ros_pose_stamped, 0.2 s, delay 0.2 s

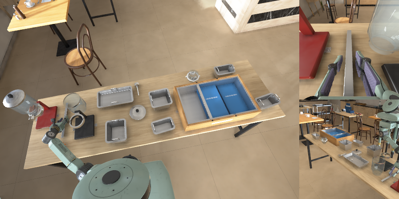R 752 554 29, 81 -3 -59, -3 -100 0, 37. Base. Camera 125 -157 1194, 49 -3 -87, -18 -98 -7
pose: {position: {x: 0.7522, y: 0.5540, z: 0.0294}, orientation: {x: 0.890, y: -0.016, z: 0.455, w: 0.007}}
gripper: {position: 0.0366}
base: {forward: 0.0000, left: 0.0000, turn_left: 0.000}

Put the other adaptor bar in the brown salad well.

pose: {position: {x: 0.7521, y: 0.5540, z: 0.0296}, orientation: {x: 0.891, y: -0.015, z: 0.453, w: 0.009}}
gripper: {position: 0.0000}
base: {forward: 0.0000, left: 0.0001, turn_left: 0.000}
